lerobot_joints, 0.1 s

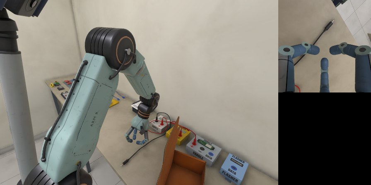R joints -14 19 115 7 57 -101, 312 119 92, -36 6 -93, -31 94 18, 25, tips 0 -21 133, 18 10 133, -18 10 133. Torso joints 243. Base. Camera -26 -288 629, 61 67 -43, 74 -67 1
{"j1.pos": -14.0, "j2.pos": 18.7, "j3.pos": 115.2, "j4.pos": 7.2, "j5.pos": 56.8, "j6.pos": -100.6, "grip.pos": 18, "thumb_x.pos": 0.0, "thumb_y.pos": -20.6, "thumb_z.pos": 132.8, "index_x.pos": 17.5, "index_y.pos": 10.0, "index_z.pos": 132.7, "middle_x.pos": -17.9, "middle_y.pos": 10.1, "middle_z.pos": 132.9, "t1.pos": 242.7, "forward.pos": 0.0, "left.pos": 0.0, "turn_left.pos": 0.0}

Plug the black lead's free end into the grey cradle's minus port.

{"j1.pos": -14.7, "j2.pos": 20.5, "j3.pos": 115.8, "j4.pos": 4.9, "j5.pos": 56.8, "j6.pos": -106.4, "grip.pos": 17, "thumb_x.pos": 0.0, "thumb_y.pos": -20.6, "thumb_z.pos": 132.8, "index_x.pos": 17.6, "index_y.pos": 10.0, "index_z.pos": 132.7, "middle_x.pos": -18.0, "middle_y.pos": 10.0, "middle_z.pos": 132.8, "t1.pos": 242.7, "forward.pos": 0.0, "left.pos": 0.2, "turn_left.pos": 0.0}
